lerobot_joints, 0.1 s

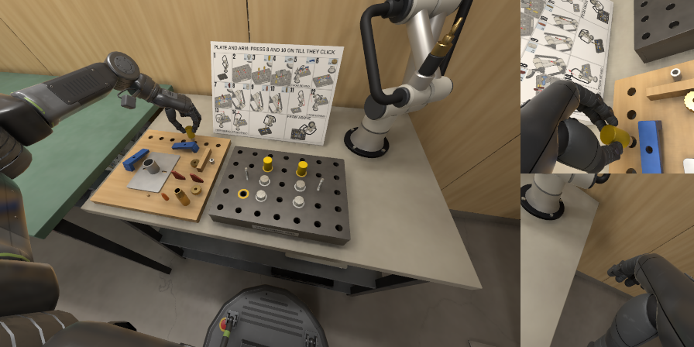R joints 65 114 -32 130 95 -70 37, 349 -421 242, 0 0 -100, 99 -17 0, 96, tips 15 -12 123, 21 106 124, 4 106 125, -13 107 122, -28 104 102. L joints 106 57 -103 65 129 -65 -65, 590 369 86, 0 0 -100, -46 89 0, 18, tips 16 -29 124, 23 -62 125, 6 -62 125, -10 -40 60, -21 -39 55. Torso joints 181. Base. Head 12 44. Camera 154 17 494, 58 15 -80, 20 -98 -3
{"right_j1.pos": 65.0, "right_j2.pos": 113.8, "right_j3.pos": -32.4, "right_j4.pos": 129.6, "right_j5.pos": 95.1, "right_j6.pos": -69.7, "right_j7.pos": 36.9, "right_grip.pos": 100, "right_thumb_x.pos": 15.0, "right_thumb_y.pos": -12.0, "right_thumb_z.pos": 123.1, "right_index_x.pos": 21.1, "right_index_y.pos": 105.6, "right_index_z.pos": 124.2, "right_middle_x.pos": 4.0, "right_middle_y.pos": 106.3, "right_middle_z.pos": 125.3, "right_ring_x.pos": -12.5, "right_ring_y.pos": 106.7, "right_ring_z.pos": 121.6, "right_little_x.pos": -28.1, "right_little_y.pos": 104.4, "right_little_z.pos": 102.2, "left_j1.pos": 105.8, "left_j2.pos": 56.9, "left_j3.pos": -102.9, "left_j4.pos": 64.9, "left_j5.pos": 129.3, "left_j6.pos": -65.3, "left_j7.pos": -64.6, "left_grip.pos": 18, "left_thumb_x.pos": 15.5, "left_thumb_y.pos": -29.5, "left_thumb_z.pos": 124.3, "left_index_x.pos": 23.3, "left_index_y.pos": -61.8, "left_index_z.pos": 125.2, "left_middle_x.pos": 5.9, "left_middle_y.pos": -62.4, "left_middle_z.pos": 125.3, "left_ring_x.pos": -9.7, "left_ring_y.pos": -39.8, "left_ring_z.pos": 60.2, "left_little_x.pos": -20.6, "left_little_y.pos": -39.3, "left_little_z.pos": 54.6, "t1.pos": 181.0, "forward.pos": 0.0, "left.pos": 0.0, "turn_left.pos": 0.0, "pan.pos": 12.0, "tilt.pos": 44.0}

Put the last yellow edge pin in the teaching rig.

{"right_j1.pos": 64.9, "right_j2.pos": 113.8, "right_j3.pos": -32.6, "right_j4.pos": 129.7, "right_j5.pos": 95.0, "right_j6.pos": -69.6, "right_j7.pos": 37.0, "right_grip.pos": 100, "right_thumb_x.pos": 14.9, "right_thumb_y.pos": -12.0, "right_thumb_z.pos": 123.1, "right_index_x.pos": 21.1, "right_index_y.pos": 105.6, "right_index_z.pos": 124.3, "right_middle_x.pos": 3.9, "right_middle_y.pos": 106.3, "right_middle_z.pos": 125.3, "right_ring_x.pos": -12.6, "right_ring_y.pos": 106.7, "right_ring_z.pos": 121.6, "right_little_x.pos": -28.2, "right_little_y.pos": 104.3, "right_little_z.pos": 102.2, "left_j1.pos": 111.3, "left_j2.pos": 57.8, "left_j3.pos": -101.7, "left_j4.pos": 67.7, "left_j5.pos": 127.1, "left_j6.pos": -69.3, "left_j7.pos": -58.4, "left_grip.pos": 3, "left_thumb_x.pos": 16.0, "left_thumb_y.pos": -44.4, "left_thumb_z.pos": 119.9, "left_index_x.pos": 22.3, "left_index_y.pos": -55.3, "left_index_z.pos": 122.7, "left_middle_x.pos": 5.9, "left_middle_y.pos": -55.0, "left_middle_z.pos": 122.4, "left_ring_x.pos": -9.8, "left_ring_y.pos": -39.9, "left_ring_z.pos": 58.7, "left_little_x.pos": -20.6, "left_little_y.pos": -39.3, "left_little_z.pos": 53.0, "t1.pos": 181.3, "forward.pos": 0.0, "left.pos": 0.0, "turn_left.pos": 0.0, "pan.pos": 11.9, "tilt.pos": 44.0}
